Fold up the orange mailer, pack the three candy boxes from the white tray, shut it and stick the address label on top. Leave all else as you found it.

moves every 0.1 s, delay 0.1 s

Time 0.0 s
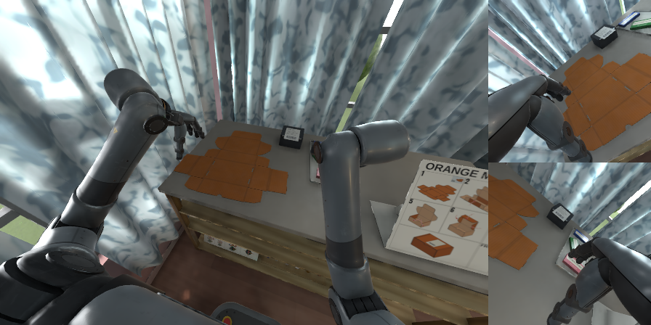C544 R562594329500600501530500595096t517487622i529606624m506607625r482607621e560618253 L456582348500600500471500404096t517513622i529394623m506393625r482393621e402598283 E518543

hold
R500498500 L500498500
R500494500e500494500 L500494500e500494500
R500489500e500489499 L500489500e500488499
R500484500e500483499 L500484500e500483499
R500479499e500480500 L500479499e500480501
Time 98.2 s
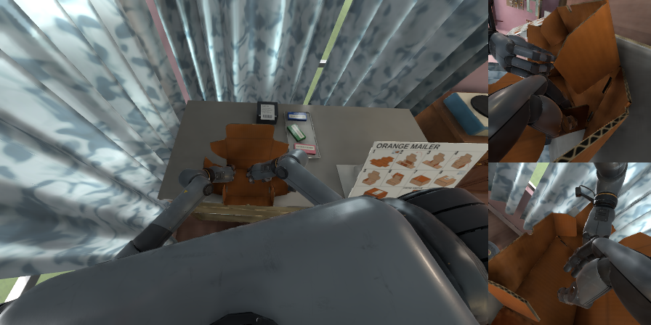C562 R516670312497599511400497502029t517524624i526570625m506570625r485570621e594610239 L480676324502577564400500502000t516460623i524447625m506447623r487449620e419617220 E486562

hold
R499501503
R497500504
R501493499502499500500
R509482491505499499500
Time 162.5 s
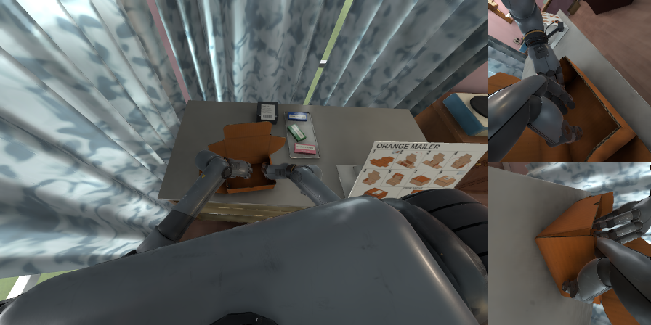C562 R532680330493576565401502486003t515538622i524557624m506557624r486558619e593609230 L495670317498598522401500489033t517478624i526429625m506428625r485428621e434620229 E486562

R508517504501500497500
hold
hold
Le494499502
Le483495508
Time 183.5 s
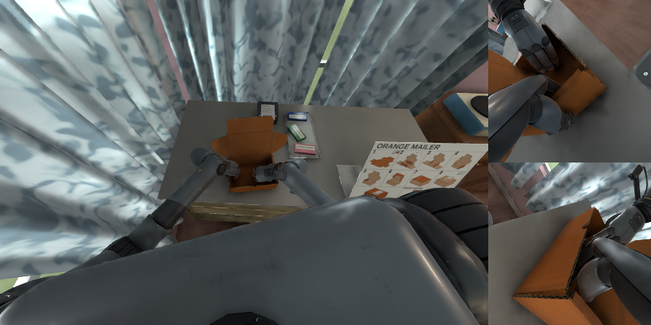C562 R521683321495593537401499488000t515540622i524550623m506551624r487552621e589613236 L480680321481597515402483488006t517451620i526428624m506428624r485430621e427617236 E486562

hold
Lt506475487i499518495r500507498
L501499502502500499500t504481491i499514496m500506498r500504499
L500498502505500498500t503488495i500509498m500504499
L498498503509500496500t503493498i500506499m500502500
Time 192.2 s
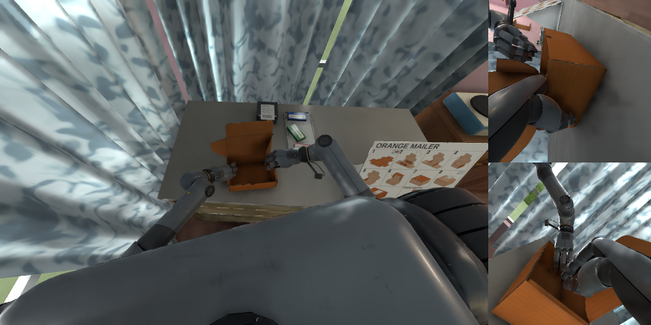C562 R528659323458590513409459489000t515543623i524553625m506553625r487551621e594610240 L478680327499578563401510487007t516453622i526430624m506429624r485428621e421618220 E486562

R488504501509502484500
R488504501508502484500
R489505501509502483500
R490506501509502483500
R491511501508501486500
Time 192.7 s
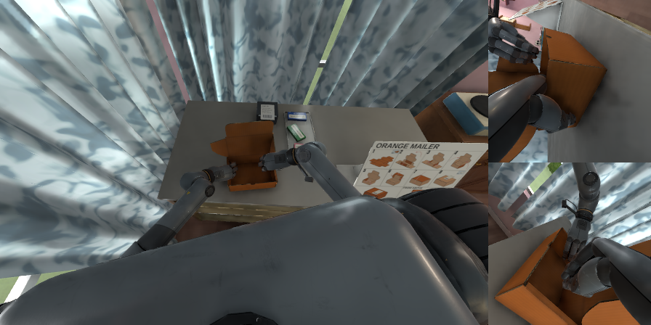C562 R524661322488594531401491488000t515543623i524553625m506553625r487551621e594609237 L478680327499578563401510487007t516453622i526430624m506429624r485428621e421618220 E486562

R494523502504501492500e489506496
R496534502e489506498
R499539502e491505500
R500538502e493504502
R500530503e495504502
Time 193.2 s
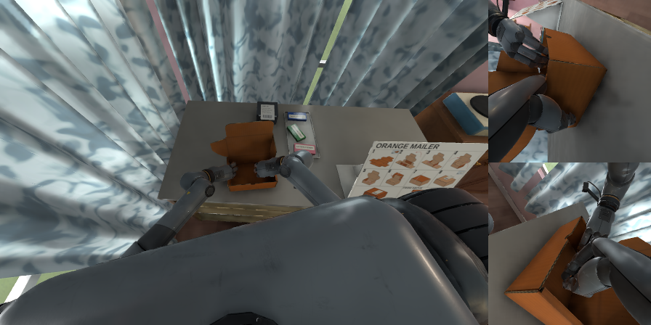C562 R522674322497593536401501489000t515543623i524553625m506553625r487551621e590612236 L478680327500578563401510487007t516453622i526430624m506429624r485428621e421618220 E486562

R500520502
R500511502
hold
hold
hold
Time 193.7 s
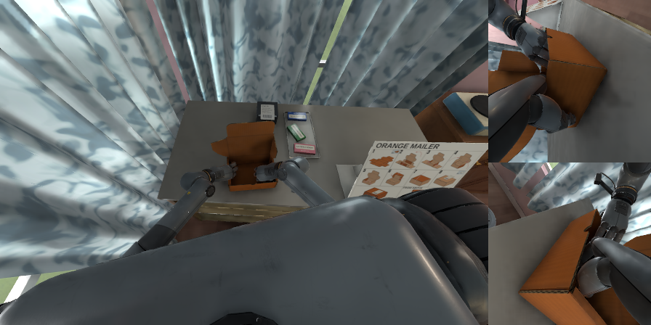C562 R522682322497593536401501489000t515543623i524553625m506553625r487551621e588613237 L478680327499578563401509487007t516453622i526430624m506429624r485428621e422618220 E486562

R500506504
R500511504
R501513504
Rt500503499
R503512505
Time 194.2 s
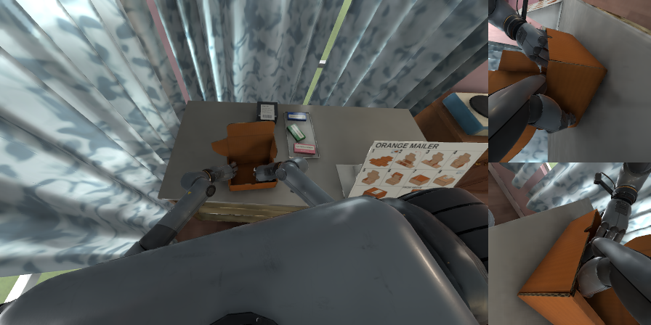C562 R521683322496593536401500489000t514542623i524551624m506553625r487551621e588613238 L479680328499578563401509486007t516453622i526430624m506429624r485428621e423618221 E486562

hold
hold
Rt500503499
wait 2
L494519500t501497499
Ri500502501 L494518500t500499500r500501500
L494516500t500501500i500499500m500499500r500499500
L494514500t500502500i500498500m500498500r500498500
L494512500t500503500i500497500m500497500r500497500
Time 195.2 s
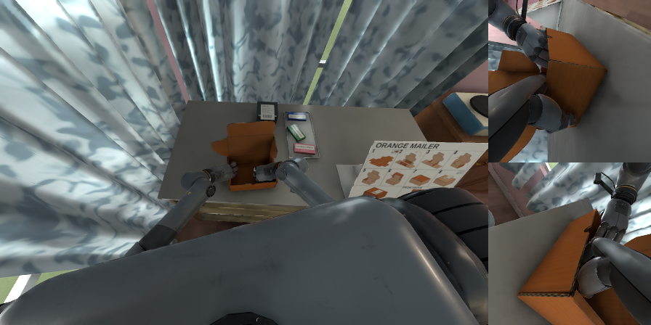C562 R521683322496593536401500489000t514541623i524550623m506552625r487551621e588613238 L478680328498578563401509486009t515454622i526430624m506428624r485427621e423618220 E486562

L495510500t500503500i500497500m500497500r500497500
L496506499500502502500t501510500i500496500m500496500r500497500
Ri500503501 L497501497496503501500t501516501i500498500m500498500r500499500
Rt500503499 L499492494492503500500t501516501m500500501r500502500
R504512504 L503484493488503499500i500502501m500503501r500503500
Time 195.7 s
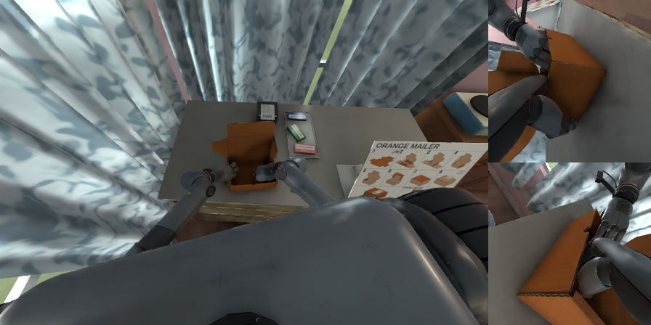C562 R521683321496593535401500489000t514541623i524550623m506552625r487551621e589613237 L478679325498581559401507488025t516466623i526425624m506424624r485424621e421618219 E486562

L505480493486503499500i500503500m500504500r500504500
L505481493486502499500t500502500i500504500m500504500
L505481494486502499500i500504500m500504500r500503500e497498511
Rt500502498 L505481495486502499500i500504500m500504500r500503500
L504484497488502499500r500504500
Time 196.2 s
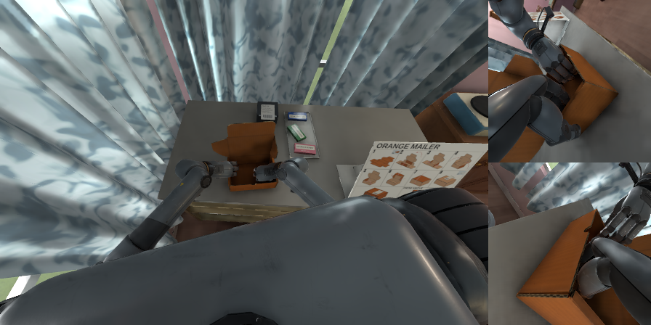C562 R521683321496593535401500489000t514541623i524550623m506552625r487551621e589613237 L481668320502593538401507490028t516474623i526430625m506429625r485428621e418616225 E486562

Ri500504501 L503489498491501499500m500502500
L502496500495501500500
L501500501
L501501502499500500500
R504512502
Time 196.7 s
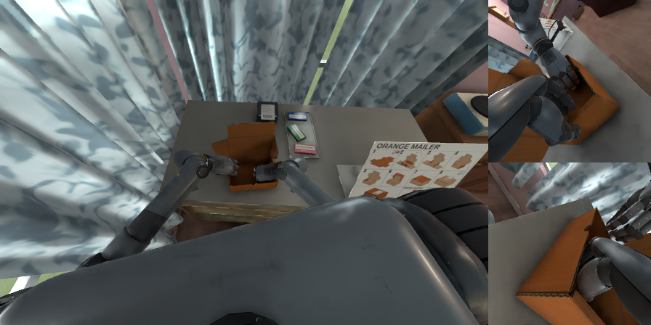C562 R521683322497593536401500489000t514540622i524549622m506552624r487551621e589613237 L482664318504596528401506491026t516474623i525432624m506432625r486432621e417615227 E486562

hold
hold
hold
L501503503
L501504504
L501503504
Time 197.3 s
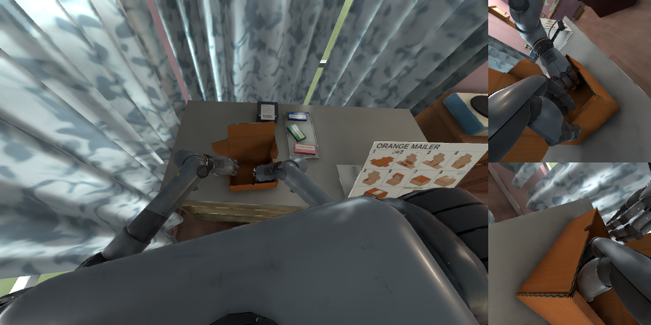C562 R521683322496593536401500489000t514540622i524549622m506552624r487551621e589613237 L482664318504596527401507491026t516474623i525432624m506432625r486432621e417615227 E486562

Rt499503500 L501502503
hold
hold
hold
Le509504496
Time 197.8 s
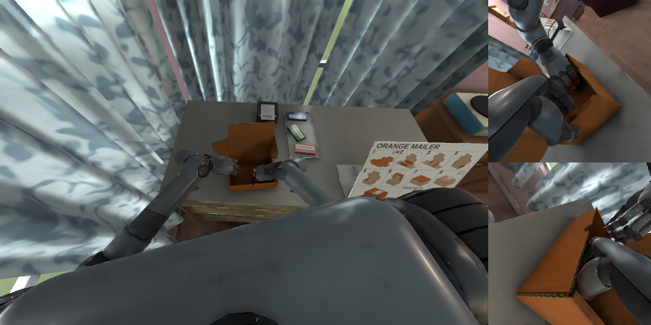C562 R521683322496593536401500489000t513541623i524549622m506552624r487551621e589613237 L482665318504596527401507491026t516474623i525432624m506432625r486432621e418615228 E486562

L501501503e520508492
Le526510490
Le524509491
hold
L501501502
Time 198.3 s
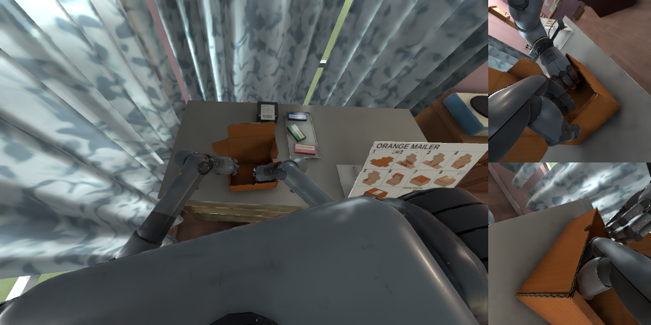C562 R521683322496593536401500489000t513541623i524549622m506552624r487551621e588613237 L482665319504596527401507491026t516474623i525432624m506432625r486432621e428619224 E486562

hold
hold
L493499504498500497500t500496500i500504500m500505500r500505500
L483495505496500493500
L472492508494501489500i500504500m500505500r501506500
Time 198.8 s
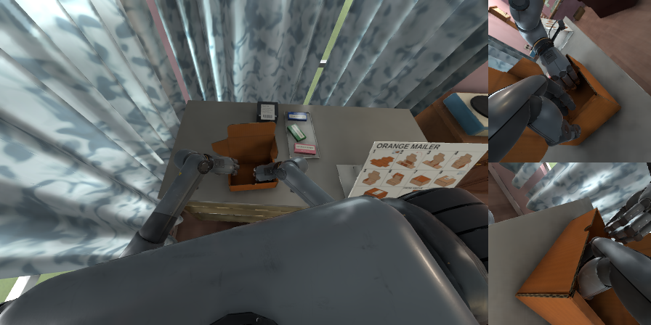C562 R521683322496593536401500489000t513541623i524549622m506552624r487551621e588613237 L480664319507596526401509491022t516472623i525433625m506434625r486434621e426619225 E486562

L465490510493501486500t500496500i500504500m500505500r501506500e486495508
L462489511493501484500i500504500m500505500r501506500e488494511
L465489513493501484500t500496500i500504500m500505500r501506500
L471493523493501486500t500496500i500505500m500506500r501506500
L478497534494502487500t500496500i500505500m500505500r501506500
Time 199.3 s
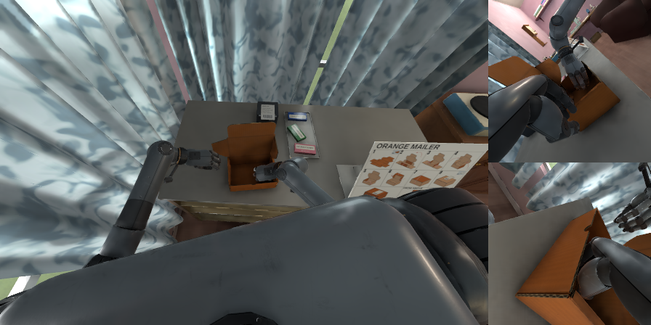C562 R521683322497593536401500489000t513541623i524549622m506552624r487551621e589613237 L463658323533593515407534490010t516467623i525439625m506442625r487443621e419615233 E486562

L486500544495502488500t500496500i500505500m500506500
L493503548495502489500t500496500i500505500m500505500
L507504542496502492500t500496500i500505500
L518503533498501495500t500496500i500504500
L524503520499500498500t500496500i500503500
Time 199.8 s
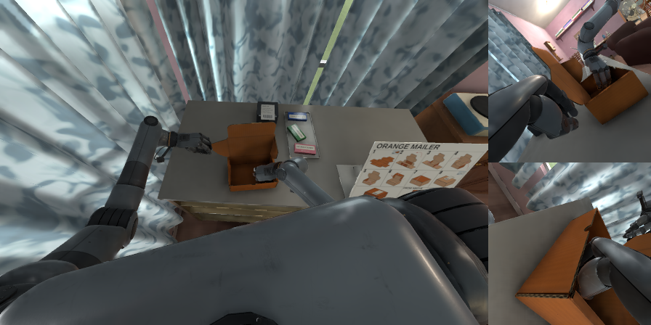C562 R521683322497593536401500489000t513541623i524549622m506552624r487551621e589613237 L460658343552585506415552491000t517461623i524447625m506449625r487448621e424605261 E486562

L524502508t501491497i500506498m500503498
L516502497t503478490i499514494m500507496
L507502489t504475489i499515493
L503503481t503482492i499511495m500505497
L505502475t502491497i499507497m500503499
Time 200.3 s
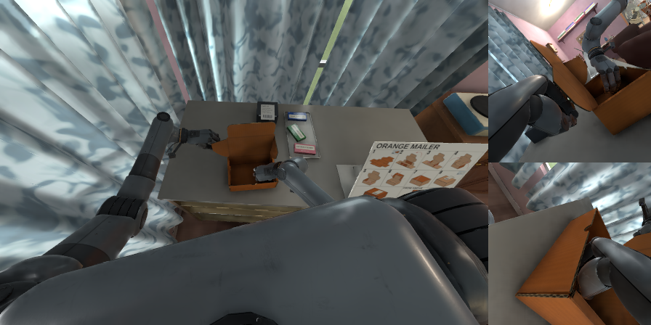C562 R521683322496593536401500489000t513541623i524549622m506552624r487551621e589613237 L468658343552585506416553491000t516456622i524449624m506450624r487448621e426609257 E486562

L510501473t501500500i500502500m500499500
L514501475t501501500i500501500
L518501477
L520502478501500500500
L523502478503499500500m500501500
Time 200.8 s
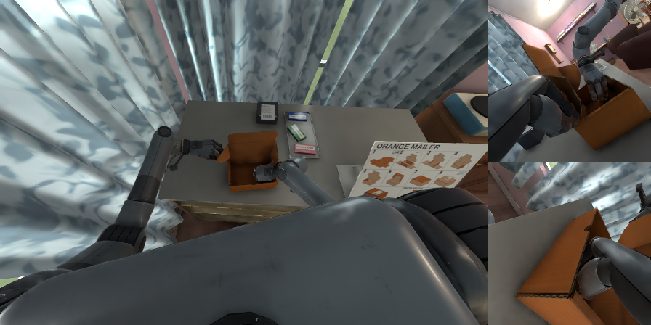C562 R521683322497593536401500489000t513541623i524549622m506552624r487551621e589613237 L473658331552585507415553490000t516460623i524449625m506449624r487448621e426615243 E486562

L524501481504497500500
L527501485505497500500t500498499
L529502492505497500500
L527502504506496501500e505503493
L522501516508495501500e500500502
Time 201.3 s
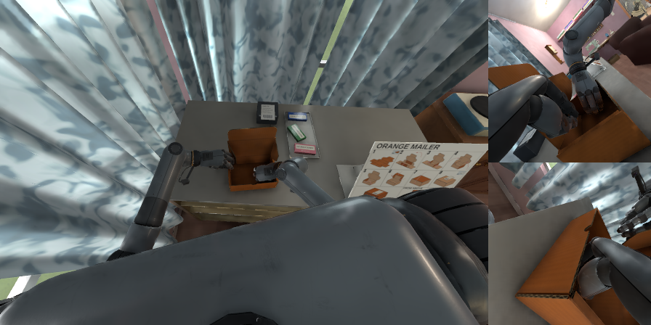C562 R521683322497593536401500489000t513541623i524549622m506552624r487551621e589613237 L487658322551584517416553490000t516460623i524448625m506450624r487450621e431620229 E486562

L513502524509495501500e501499508
L505502528509495501500e499498511
L501501525508495501500t501497499r500499500e498498510
L499502518505496501500
L499501506501499500500
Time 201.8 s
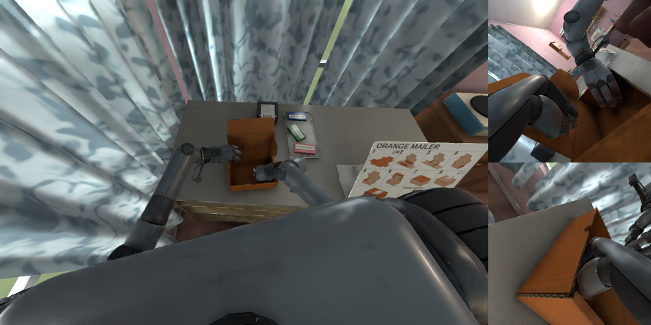C562 R521683322496593536401500489000t513541623i524549622m506552624r487551621e589613237 L491658332548581533416553491000t516460623i524448625m506450624r487449621e430619233 E486562

L499501493497501500500i500502499
L499501481494503500500
L498501474492505499500
L493501473492505499500
L486501476493505499500
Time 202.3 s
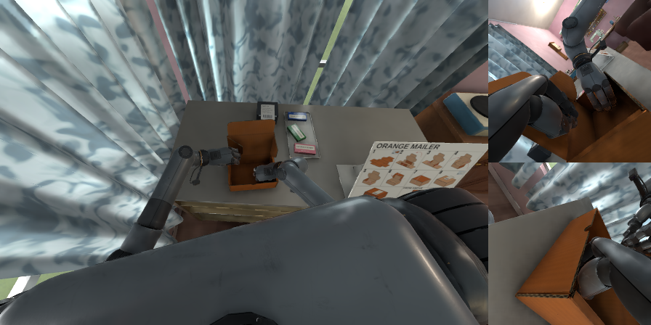C562 R521683322496593536401500489000t513541623i524549622m506552624r487551621e589613237 L490658324550583526416553491000t516460623i524449625m506449624r487449621e427619228 E486562

L479502481494504500500
L475501486496502500500
L473501487497502500500
L473501487497502499500
L478502490
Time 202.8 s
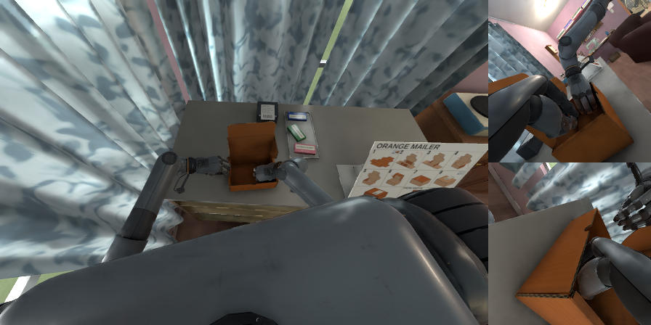C562 R521683322496593536401500489000t513541623i524549622m506552624r487551621e589613237 L478658313551584517416553491000t516459623i524449625m506449624r487449621e420617221 E486562

L485502494498501500500
L493501498t501497500
hold
hold
hold
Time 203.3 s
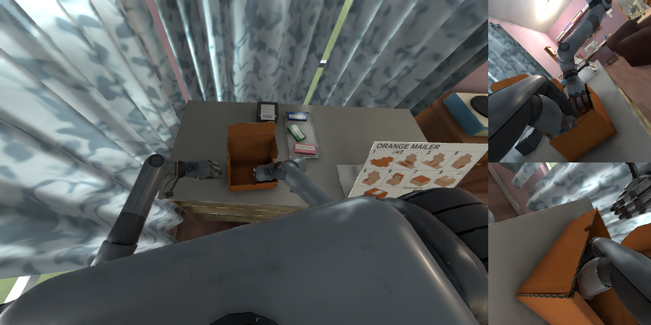C562 R521683322496593536401500489000t513541623i524549622m506552624r487551621e589613237 L472658310552584515416553491000t516459623i524448625m506449625r487449621e418616219 E486562

R504502502t500502499r500501500 L503507510500500496500t501497499i500503499
R504490502t500493501i501514505m500508502r499509502 L506512518500500492500
R502474502t499474502i502522504m500519502r498523502 L507514522500500490500
R500459501t497464501i503530502m500532502r497533500 L506513518500500490500
R499453498t501468499i502522499m500524499r498525499e507495496 L503507509500500494500i500502499
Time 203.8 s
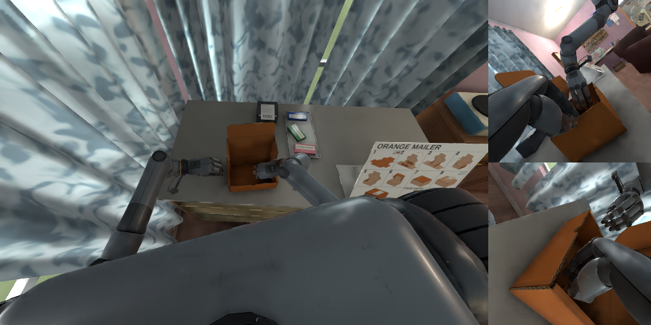C563 R522673321497594535401501489032t512521625i526571627m506569627r485571623e591611234 L475663316563577515424564491000t516459623i524448625m506449625r487449621e422617227 E486562

R501455497i502519498m500515498e506495495 L501502502500500498500
R511467491500505503500t503493499m500509498r499508499
R522480484500510506500t502498500i501506499
R532491481500514507500
R539498482500516508500t501501500m500502500
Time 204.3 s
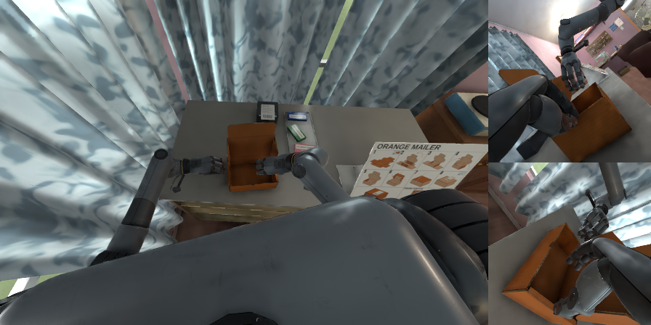C562 R528658317496593536400496499069t515503624i527589625m506588625r484588621e595607227 L475664318564575515425566491000t516459623i524448625m506449625r487449621e423617229 E486562

R543502487499517509500t501501500e501479459
R545504493498517509500
R545505499498517508500t501500500
R545504503498517508500t501501500i500499500
R543503507497517508500
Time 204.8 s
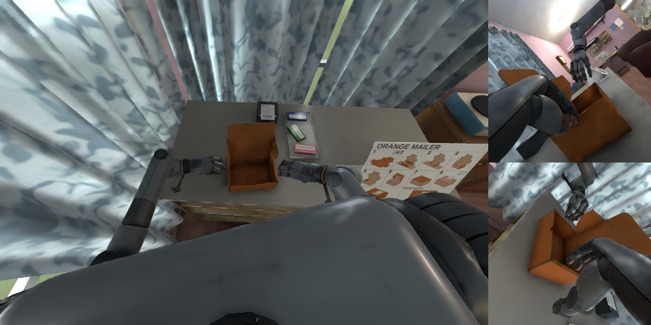C562 R554659313491593535408479533068t516504624i527589625m506589625r484589621e597595206 L475664318564575515425565491000t516459623i524448625m506449625r487449621e423617229 E486562

R541501511497517508500e496501496
R538499515496517507500e495505501
R535497518496517506500
R531494521495517506500
R527492523495518506500
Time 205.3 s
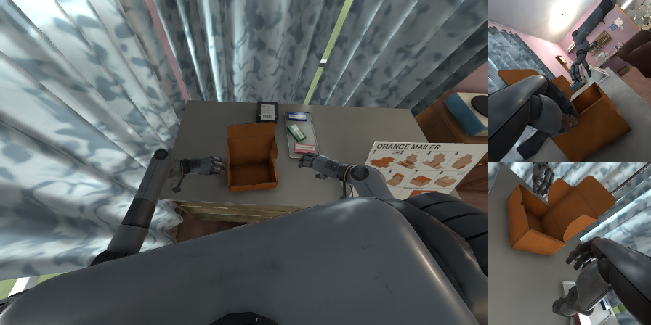C562 R574658321489594531427471562067t516505624i527589625m506589625r484589621e595597208 L475664318564575515425565491000t516459623i524448625m506449625r487449621e423617229 E486562

R522489525495518505500
R517488526494518504500
R512487527494518503500
R507486528494518502500
R503487528494518502500e484522523
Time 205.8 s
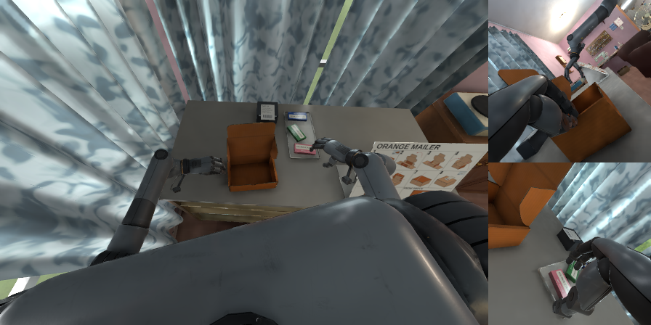C562 R582651335491597524454475585067t516505624i527588625m506589625r484589621e593604216 L475664318564575515425565491000t516459623i524448625m506449625r487449621e423617229 E486562

R499489528494518501500e480523526
R496492529494518501500e479522529
R495495529494518500500e478520532
R494502528493518499500
R494510528494518499500
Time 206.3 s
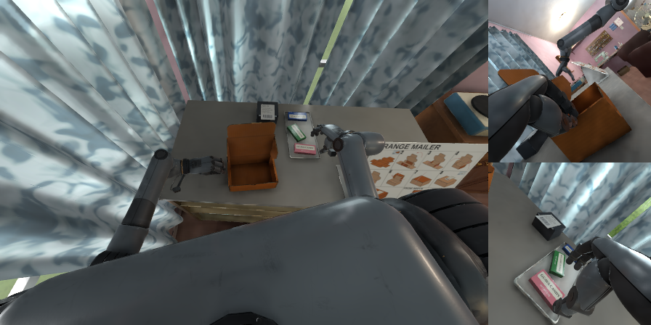C562 R581648350496599514485486598067t516505624i527588625m506589625r484589621e582615232 L475664318564576515425565491000t516459623i524448625m506449625r487449621e423617229 E486562

R496521528494518498500
R499529527494517498500
R500529522496514498500e486505524
R501525515498510498500e498500515
R503515507e503499507
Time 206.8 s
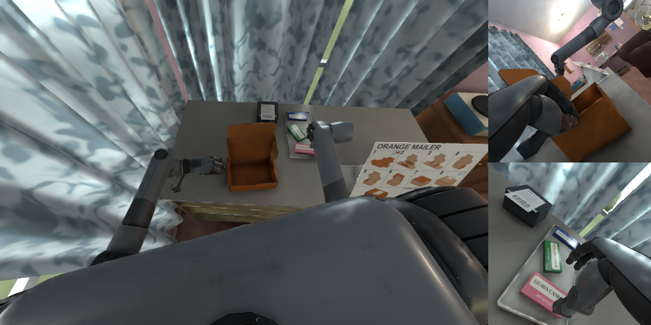C562 R580661362501600505512495599067t516505624i527588625m506589625r484589621e573619247 L475664317564576515425565491000t516459623i524448625m506449625r487449621e423617228 E486562

R502506501500501499500
hold
hold
hold
hold
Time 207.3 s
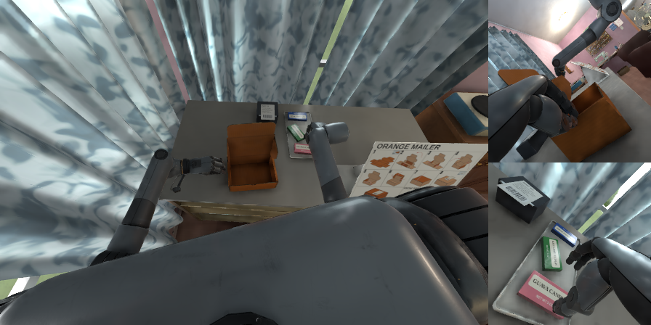C562 R580663363502600505513495599067t516505624i527588625m506589625r484589621e573619247 L475664318564575515425565491000t516459623i524448625m506449625r487449621e423617229 E486562

L500500499
L500499498
L499499498
L499499499
hold
hold
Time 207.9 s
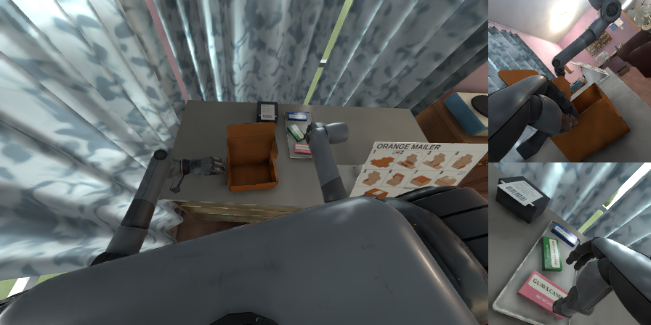C562 R580663363502600505513495599067t516505624i527588625m506589625r484589621e573619247 L475663317564575515425565491000t516459623i524448625m506449625r487449621e423617228 E486562

R499507500
R499515500
R498524500500499501500
R498529499
R498528499
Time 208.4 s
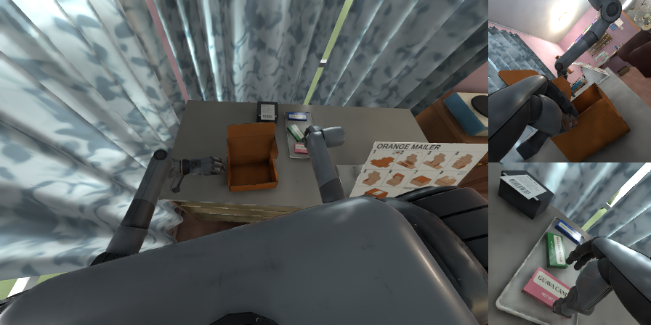C562 R580672363501600505512495599067t516505624i527588625m506589625r484589621e572620247 L475663317564575515425565491000t516459623i524448625m506449625r487449621e423617228 E486562

R499522500
R500517500
R500515499
R500512500
R500509500
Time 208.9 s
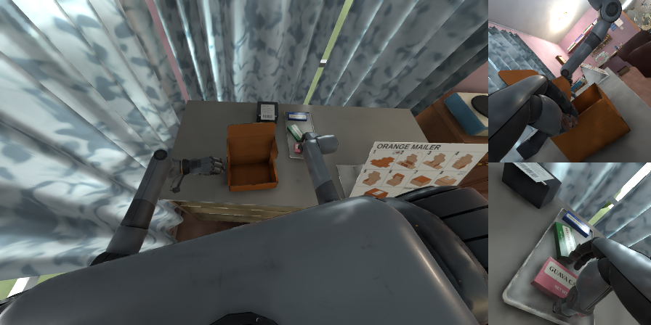C562 R579682363501600505512495599067t516505624i527588625m506589625r484589621e570620249 L475663317564575515425565491000t516459623i524448625m506449625r487449621e423617228 E486562

Lt500498499
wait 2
Rt501506500i499494500m500494500r500495500
Rt500511500i499488500m500489500r501489500
Rt500512500i499487500m500488500r501488500
Rt500511500i499488500m500488500r501488500
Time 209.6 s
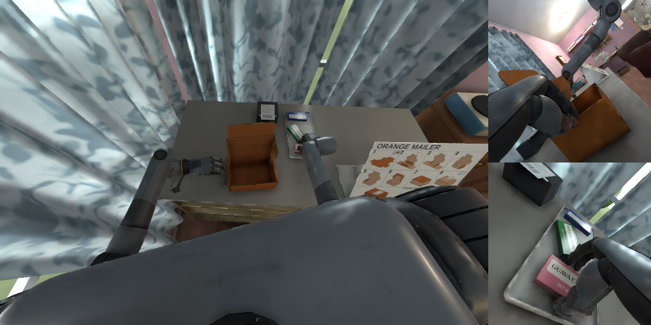C562 R579683363501600505512495599054t517511624i527581625m506582625r484582621e570620249 L475663317564575515425565491000t516459623i524448624m506449625r487449621e423617228 E486562

Rt501500500i500499500m500500499r500499500 Lt501497499
Rt501506500i500499500m500501500r500499500
Rt501514499i500497499m500500499r500499499 Li500503499
Rt501517498i500494499m500497499 Lt501497500
Rt500515498i500493499m500496499
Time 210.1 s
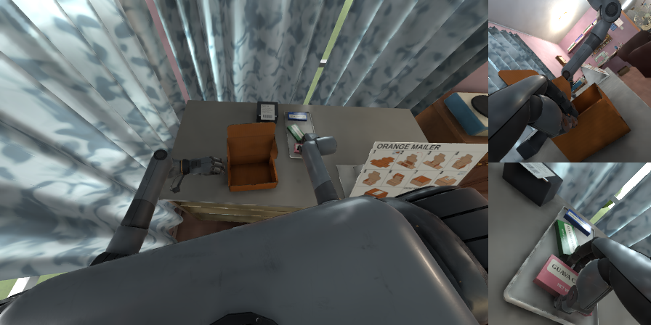C562 R579683363501600505512495599051t517512624i526579625m506579625r485579621e570620249 L475663317564575515425565491000t516459623i524448624m506449625r487449621e423617228 E486562

Rt500516498i499491499m500494499r500498500
Rt500515498
Li500502500
hold
hold
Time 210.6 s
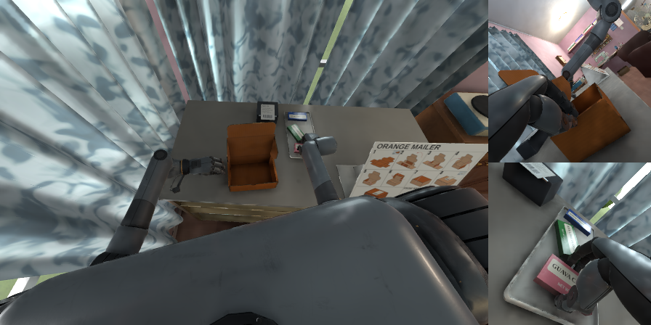C562 R579683363501600505512495599050t517512624i526579625m506579624r485579621e570620249 L475663317564575515425565491000t516459623i524448625m506449625r487449621e423617228 E486562

Lt501498499
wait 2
R500495500 L498504515500502502500t501497499
R500488500 L496508529500503505500
R501482502 L497505523500502504500
R503478506500498500500 L498502508
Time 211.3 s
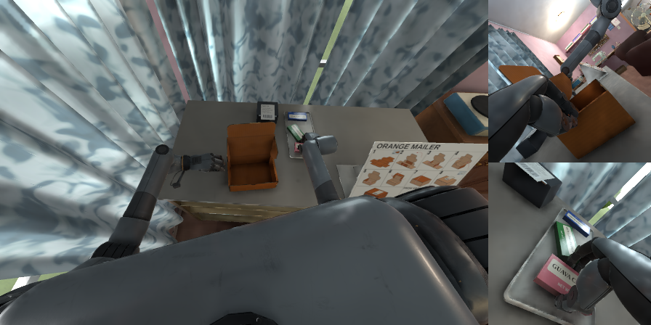C562 R579680363501600505512495599050t517512623i526578625m506579625r485579621e570620249 L474665323562577513423563493000t516459623i524448625m506449625r487449621e423616236 E486562

R507476519501494499500
R509474532503489497500 L500499498
R500467534504487497500
R487460527503487497500
R475456516503489497500
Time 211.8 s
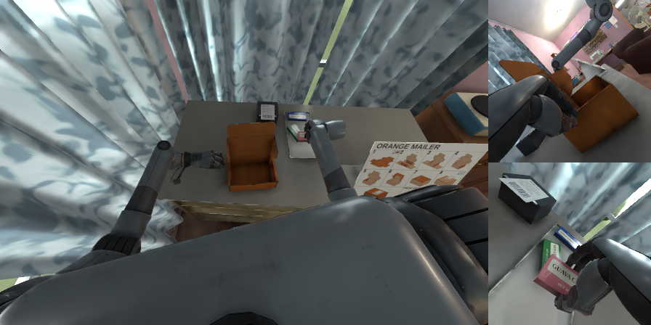C562 R581667374503600509498491600050t517512623i526578625m506579625r485579621e578617257 L473666325561578513422562493000t516459623i524448625m506449625r487449621e423615238 E486562

R469454507502491497500
R467454500502492498500
R466457497502493498500
R465460494501494499500
R463460492501495499500
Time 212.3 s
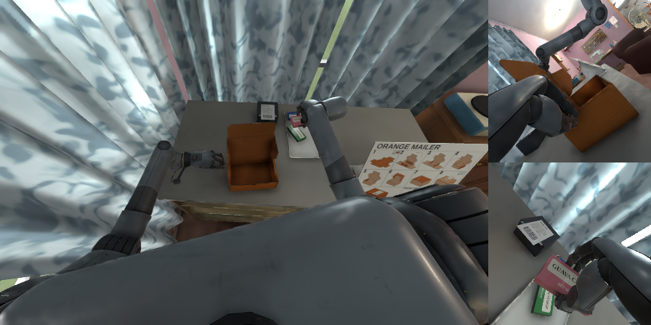C562 R564641378506599514480487597050t517512623i526578625m506579625r485579621e580615262 L473666325561578513422562493000t516459623i524448625m506449625r487449621e423615238 E486562

R463460489501496499500
R462462486501497499500
R462463483501497499500
R462465482
R462467479500498500500
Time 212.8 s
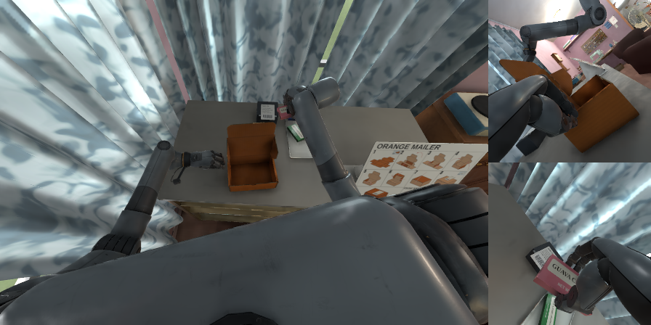C562 R544620371507598517473485595050t517512623i526578625m506579625r485579621e575616265 L473666325561578513422562493000t516459623i524448625m506449625r487449621e423615238 E486562

R462470477
R461471474
R461474472
R462478468499502501500
R463483465499504501500 L500500500
